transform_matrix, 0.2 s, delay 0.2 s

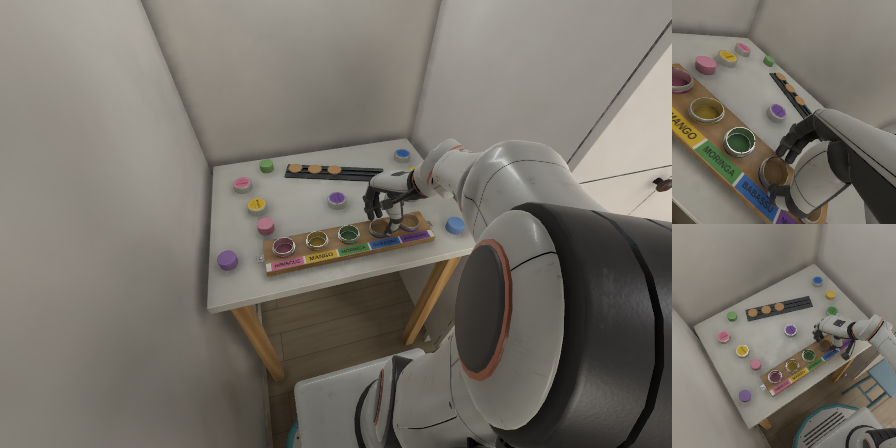R 486 -113 55, -1 1 -100, 98 18 0, 47, tips 21 32 176, 34 101 178, 9 100 177, -14 60 81, -31 60 73. Camera 17 136 622, 65 -17 -74, -25 -97 0
matrix: -0.176 0.984 -0.006 0.486 0.984 0.176 0.009 -0.113 0.010 -0.005 -1.000 0.055; gripper: 0.047; thumb: 0.021 0.032 0.176; index: 0.034 0.101 0.178; middle: 0.009 0.100 0.177; ring: -0.014 0.060 0.081; little: -0.031 0.060 0.073

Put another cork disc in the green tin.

matrix: -0.135 0.991 -0.006 0.508 0.991 0.135 0.010 -0.110 0.010 -0.005 -1.000 0.066; gripper: 0.053; thumb: 0.021 0.029 0.176; index: 0.034 0.103 0.178; middle: 0.009 0.104 0.178; ring: -0.014 0.058 0.092; little: -0.030 0.056 0.082
